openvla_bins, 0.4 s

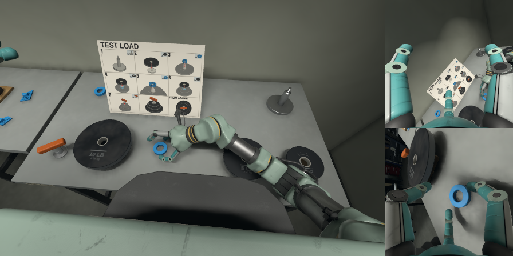R -125 63 654, -80 26 55, 59 50 63, 77, tips 0 -47 146, 40 23 147, -40 23 147. L -275 -140 209, 72 -53 44, 69 61 -39, 142, tips 0 82 147, 71 -41 147, -71 -41 147. Base. Head 5 56. Camera 625, 0 -56 -83

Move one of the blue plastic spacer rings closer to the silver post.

122 133 137 128 128 129 139 128 128 128 128 128 128 128 128 128 128 128 128 128 128 128 255 128 128 128 128 128 128 128 128 128 128 128 128 128 128
